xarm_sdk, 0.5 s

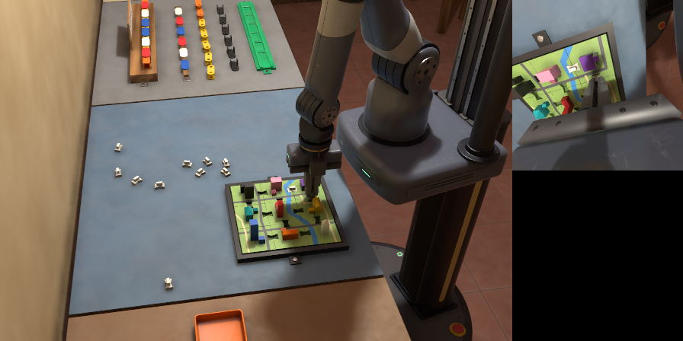R 291 52 892, 0 0 -100, -98 21 0, 5. Base. Camera 753 916 1768, -27 -71 -64, -93 36 -1
arm.set_servo_cartesian([291.1, 52.4, 891.6, -179.9, 0.1, -102.3])
arm.set_gripper_position(37)
base.move(0.0, 0.0, 0.0)

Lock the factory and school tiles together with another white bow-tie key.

arm.set_servo_cartesian([291.8, 53.4, 885.6, -179.9, 0.1, -102.3])
arm.set_gripper_position(0)
base.move(0.0, 0.1, 0.0)
